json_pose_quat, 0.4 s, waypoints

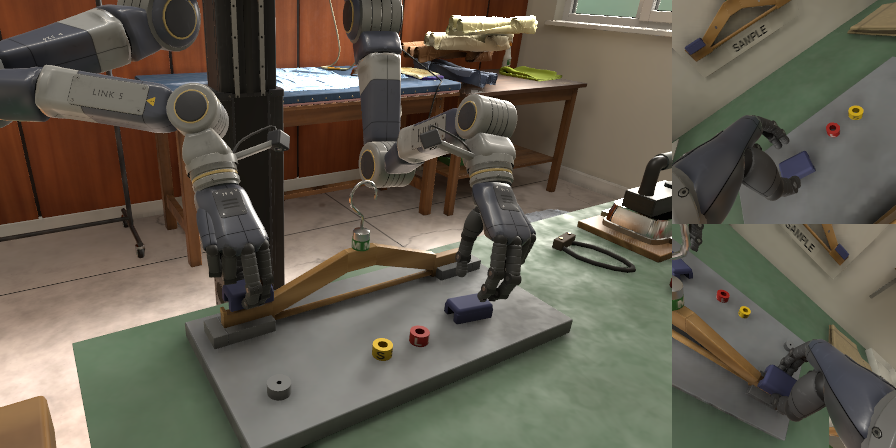R 458 -219 88, 0 0 -100, 100 -1 0, 30, tips 15 24 124, 23 68 125, 6 69 125, -10 43 56, -22 42 51. L 575 76 84, -4 -21 -98, -98 18 0, 51, tips 15 -14 124, 23 -80 125, 6 -79 125, -10 -40 66, -21 -39 60. Base. Camera 1013 -424 455, -78 47 -42, 51 86 3
{"right": {"position": [0.458, -0.219, 0.088], "rotation": [0.001, -0.710, -0.704, 0.000], "gripper": 0.030, "thumb": [0.015, 0.024, 0.124], "index": [0.023, 0.068, 0.125], "middle": [0.006, 0.069, 0.125], "ring": [-0.010, 0.043, 0.056], "little": [-0.022, 0.042, 0.051]}, "left": {"position": [0.575, 0.076, 0.084], "rotation": [0.082, 0.635, -0.765, 0.067], "gripper": 0.051, "thumb": [0.015, -0.014, 0.124], "index": [0.023, -0.080, 0.125], "middle": [0.006, -0.079, 0.125], "ring": [-0.010, -0.040, 0.066], "little": [-0.021, -0.039, 0.060]}, "base": [0.000, 0.000, 0.000]}

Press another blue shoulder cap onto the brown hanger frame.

{"right": {"gripper": 0.015, "thumb": [0.017, 0.053, 0.113], "index": [0.022, 0.052, 0.120], "middle": [0.005, 0.054, 0.120], "little": [-0.021, 0.041, 0.052]}, "left": {"position": [0.574, 0.076, 0.043], "rotation": [0.082, 0.632, -0.768, 0.066], "index": [0.023, -0.079, 0.125], "little": [-0.021, -0.039, 0.059]}}
